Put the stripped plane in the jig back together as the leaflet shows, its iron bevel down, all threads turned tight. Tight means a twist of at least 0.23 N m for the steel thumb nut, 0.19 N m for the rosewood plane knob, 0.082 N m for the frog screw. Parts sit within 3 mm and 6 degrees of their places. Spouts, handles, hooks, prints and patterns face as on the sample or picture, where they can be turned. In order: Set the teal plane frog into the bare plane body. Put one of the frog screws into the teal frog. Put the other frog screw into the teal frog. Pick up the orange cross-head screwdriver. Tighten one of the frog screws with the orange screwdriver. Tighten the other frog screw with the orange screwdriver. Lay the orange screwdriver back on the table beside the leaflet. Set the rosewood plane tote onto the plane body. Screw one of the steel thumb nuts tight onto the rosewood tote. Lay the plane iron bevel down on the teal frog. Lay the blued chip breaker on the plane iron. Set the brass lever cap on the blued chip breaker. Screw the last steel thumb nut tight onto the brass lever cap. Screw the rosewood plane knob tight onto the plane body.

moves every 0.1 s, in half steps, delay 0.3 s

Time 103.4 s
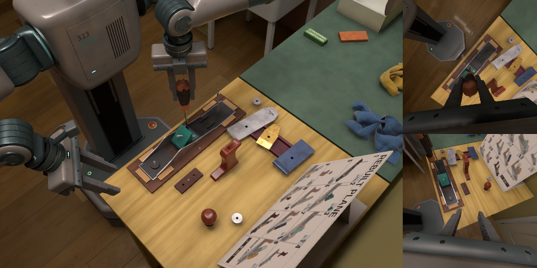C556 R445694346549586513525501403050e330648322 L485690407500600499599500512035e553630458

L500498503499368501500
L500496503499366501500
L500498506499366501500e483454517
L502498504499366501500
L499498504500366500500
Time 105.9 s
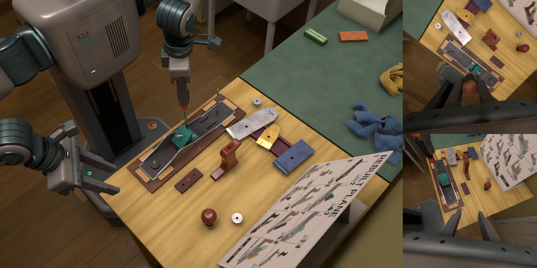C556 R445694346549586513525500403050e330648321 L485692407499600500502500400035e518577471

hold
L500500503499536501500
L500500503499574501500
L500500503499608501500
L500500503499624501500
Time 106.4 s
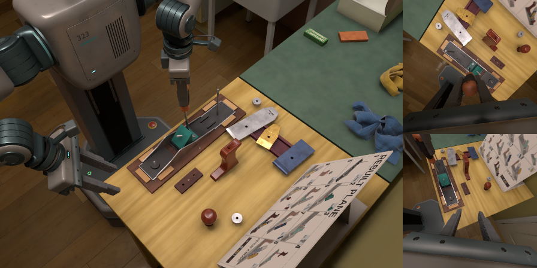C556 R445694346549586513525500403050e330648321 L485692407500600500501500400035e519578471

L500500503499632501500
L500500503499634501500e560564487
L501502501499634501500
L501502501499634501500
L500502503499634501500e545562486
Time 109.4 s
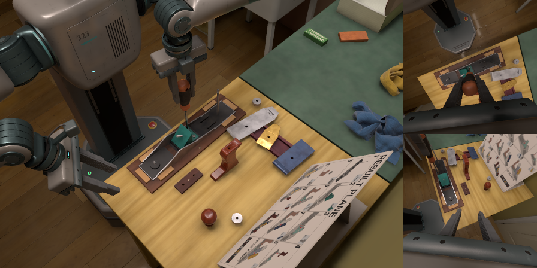C556 R445694346549586513525500403050e330648322 L485691407501600499581500559035e552626459

L500496503499366501500e481452515
L500498503499366501500
L500498503499366501500e477450514
L499498504500366500500
L499496504500368500500e471448514
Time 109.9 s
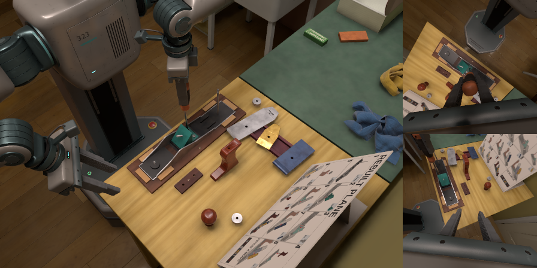C556 R445694346549586513525501403050e330648321 L485691407501600500501500600035e548615462

L500496503499368501500
L500498503499368501500e468448517
L500498503499366501500
L500498503500366500500
L499498501500366500500e455444511
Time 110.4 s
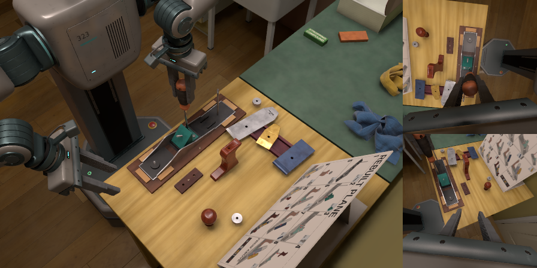C556 R445694346549586513525501403050e330648322 L485690407500600501410500543035e543604466

L499498501500366500500
L500496503500368500500
L500496503500368500500e443440510
L502498504500370500500
L500498503499380499500
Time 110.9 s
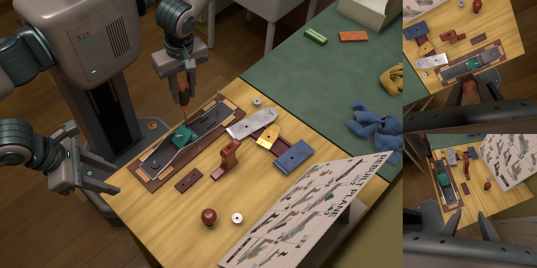C556 R445694346549586513525501403050e330648321 L485691407499600500417499444035e534591469

L500498503499398499500
L500504503500434500500
L500512503
L500512503500492500500
L502510504
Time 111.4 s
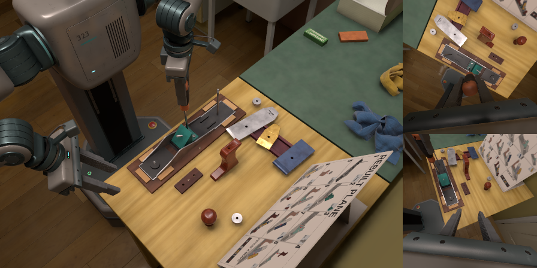C556 R445694346549586513525501403050e330648321 L485691407499600499493499400035e520579472

hold
hold
L502510504500536500500
L502510504500574500500
L502510504500608500500
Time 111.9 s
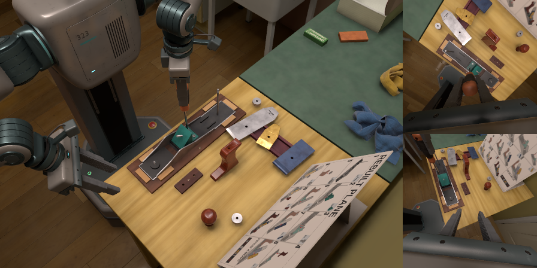C556 R445694346549586513525500403050e330648321 L485691407499600499501499400035e518577471

L502510504500626500500
L500506503500634500500e564564485
L500504503499636501500
L500504503499636501500
L500504503499638501500e553564486
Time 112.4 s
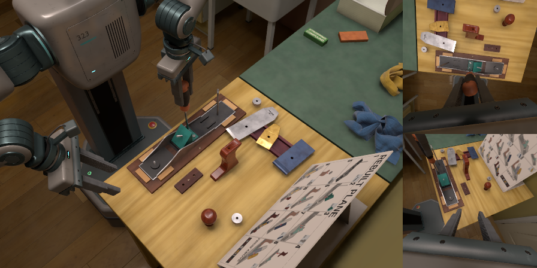C556 R445694346549586513525500403050e330648321 L485692407500600501440500420035e527585470

L501504501499638501500
L501504501499638501500
L500502503499636501500e540562485
L499502501499636501500
L499502501499636501500e532556485
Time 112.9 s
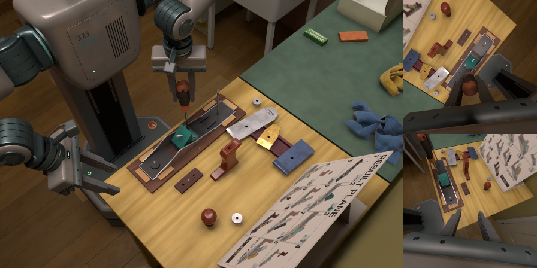C556 R445694346549586513525500403050e330648321 L485692407501600501401501512035e538597467

L499502501499636501500
L501502501500636503500
L501502501500636503500e528558487
L501500501500636503500
L499500501499636501500
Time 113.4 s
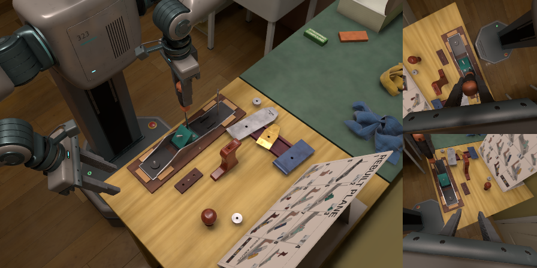C556 R445694346549586513525500403050e330648321 L485692407502600500460500592035e545609463

L497500503500636500500e520554486
L499500501500636500500
L499500501500636500500e516552488
L500500503500634500500
L500500503499624501500e512544492
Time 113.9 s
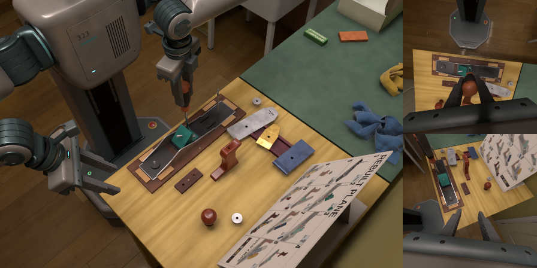C556 R445694346549586513525501403050e330648321 L485692407502600500559499581035e550621460

L500498503499604501500
L500492503
L499484501500510500500
L499484501500460500500
L499490504500426500500
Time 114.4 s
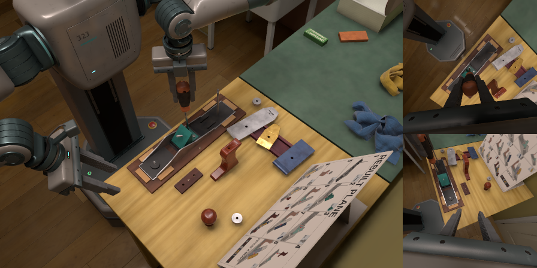C556 R445694346549586513525500403050e330648321 L485692407501600499600499501035e553630458

L499496504499398501500e492464515
L502498504499380501500
L500498503499370501500e487452518
L500498503500368500500
L500496503500368500500
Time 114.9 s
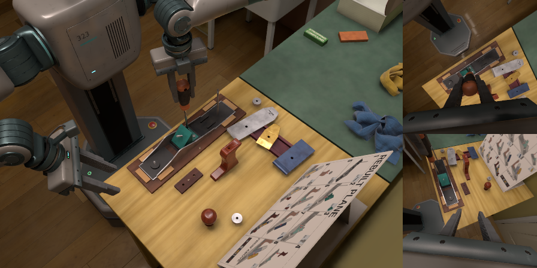C556 R445694346549586513525501403050e330648322 L485690407501600499591500542035e552627458

L500496503500368500500e482452514
L500498503499366501500
L500498503499366501500e478448518
L500498503497366500500
L500496503500366500500
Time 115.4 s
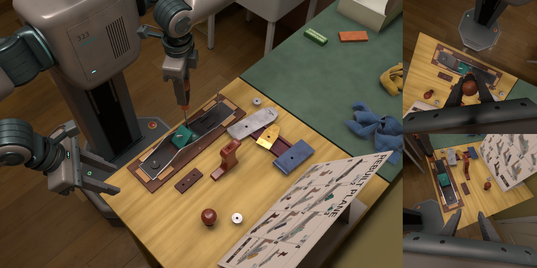C556 R445694346549586513525501403050e330648322 L485690407501600500511500599035e549616462

L499496504500366500500e471448514
L500498503500368500500
L500498503497368500500
L500498506499368501500e463446518
L500498506499366501500
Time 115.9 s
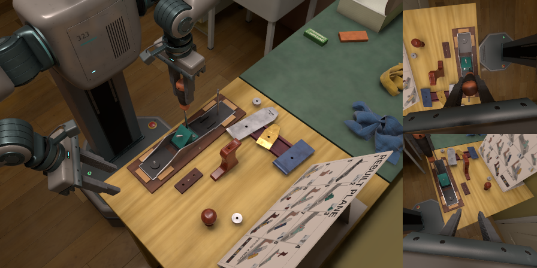C556 R445694346549586513525501403050e330648322 L485690407500600501420500560035e543605465

L500496503500366500500
L499496501500366500500
L499496501500366500500e444442509
L500498503500368500500
L500498503500370500500
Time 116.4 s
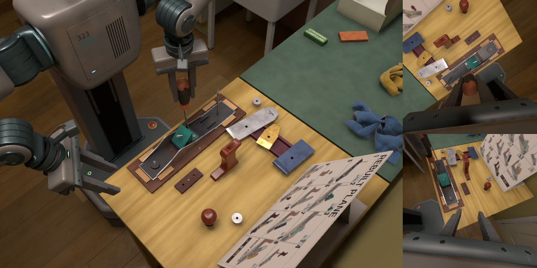C556 R445694346549586513525500403050e330648321 L485690407499600500407499462035e535592469

L500498503500380500500
L500498503500398500500
L502506504500436500500e478486494
L502512504499470499500e504508490
L502512504
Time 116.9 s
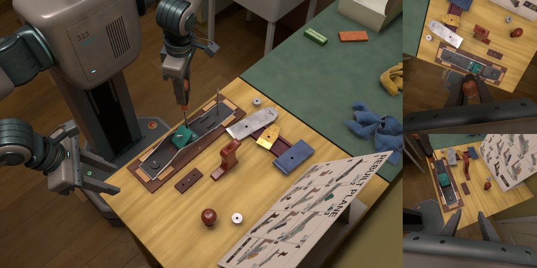C556 R445694346549586513525501403050e330648321 L485690407499600499481499402035e522580472

hold
hold
L499500501
hold
L500500500499506501500
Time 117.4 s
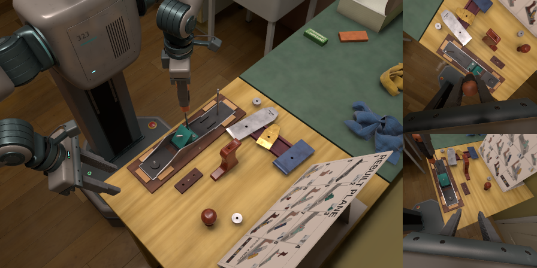C556 R445694346549586513525501403050e330648321 L485692407499600499501499400035e520579471

L501500501499536501500
L500500503499574501500
L500500503499606501500
L500500503499624501500
L500500503499632501500e563562489
